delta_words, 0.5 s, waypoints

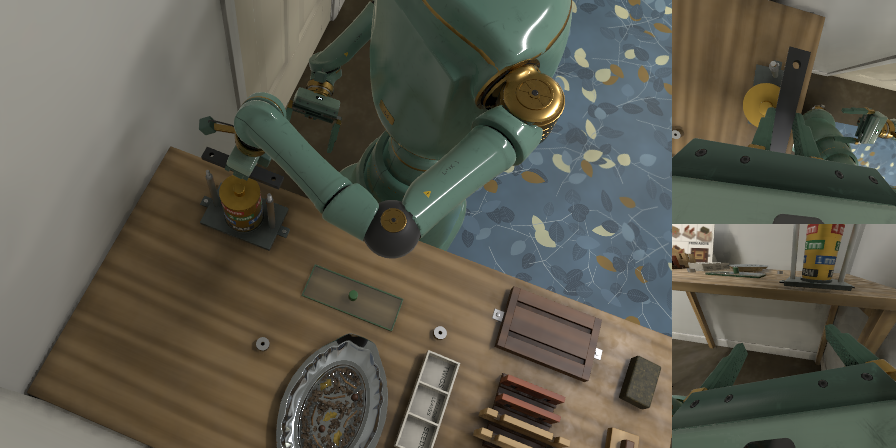R 6 1315 780, -20 13 -97, -95 -26 16, 110. L -123 1085 579, -23 97 9, 37 0 93, 25. Base. Camera 2083, 5 92 39, 100 -6 0

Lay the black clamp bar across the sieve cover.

R near 1 L left 9 down 7 near 26 close 9
